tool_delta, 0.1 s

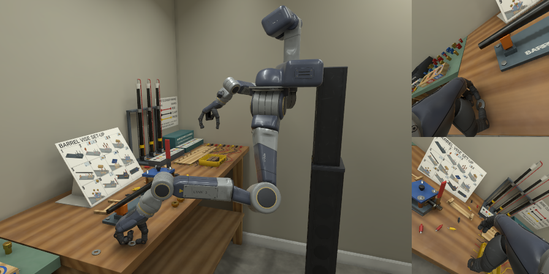R 16 225 1397, 0 100 1, -93 0 37, 69, tips 15 5 125, 24 89 126, 6 89 126, -10 40 66, -21 39 59. L -244 505 774, 1 100 0, 100 -1 -3, 11, tips 18 -28 106, 18 -64 107, 7 -44 68, -10 -40 60, -21 -39 54. Base. Camera 501, 0 20 98, 100 2 0

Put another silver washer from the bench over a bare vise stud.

R500500500t500500500i500500500m500500500r500500500l500500500 L500500497500500500489t500496498i501505498m500500497r500499498l500500499 B500500500
